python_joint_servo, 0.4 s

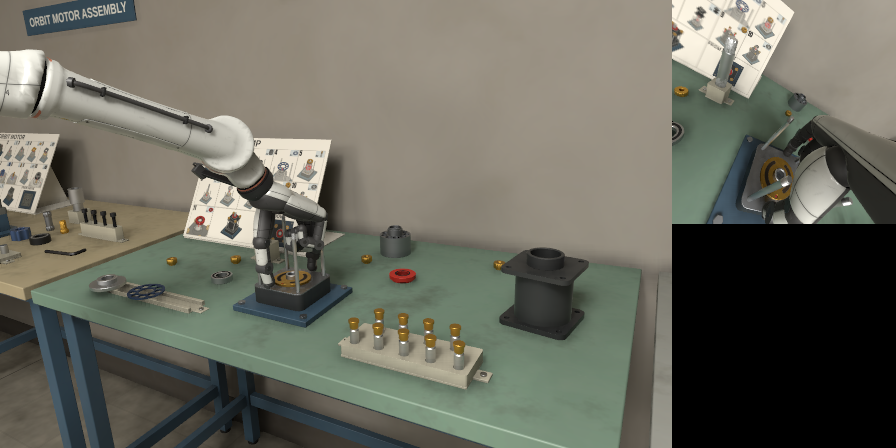R joints 17 37 76 -6 36 -14, 804 -201 68, -1 1 -100, 97 -25 -1, 58, tips 21 13 177, 21 122 179, 9 63 94, -14 59 83, -31 57 75. Torso joints 406. Base. Camera 31 -771 432, 82 49 -28, 50 -87 -5
arm.servo_j([0.301, 0.650, 1.318, -0.102, 0.623, -0.241])
arm.gripper.move(0.058)
arm.move_thumb(0.021, 0.013, 0.177)
arm.move_index(0.021, 0.122, 0.179)
arm.move_middle(0.009, 0.063, 0.094)
arm.move_ring(-0.014, 0.059, 0.083)
arm.move_little(-0.031, 0.057, 0.075)
torso.move(0.406)
base.move(0.000, 0.000, 0.000)

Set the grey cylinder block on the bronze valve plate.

arm.servo_j([0.300, 0.641, 1.308, -0.110, 0.645, -0.244])
arm.move_thumb(0.021, 0.011, 0.176)
arm.move_index(0.021, 0.121, 0.177)
arm.move_middle(0.009, 0.061, 0.105)
arm.move_ring(-0.014, 0.057, 0.093)
arm.move_little(-0.031, 0.057, 0.081)
